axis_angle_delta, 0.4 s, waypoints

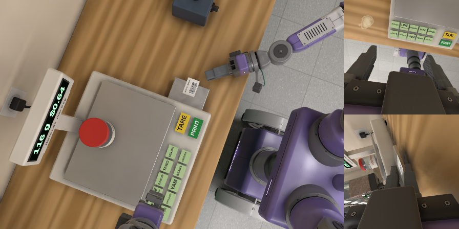R 456 -181 41, 78 55 -28, -23 -16 -96, 14. L 486 238 349, 0 0 -100, 0 -100 0, 94. Camera 488 79 991, 4 -10 -99, -94 -35 0

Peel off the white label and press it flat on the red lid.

right position: 0.0 0.0 -0.4; rotation: 0.63 -0.21 -0.75 0.4
left position: 0.0 0.1 0.0
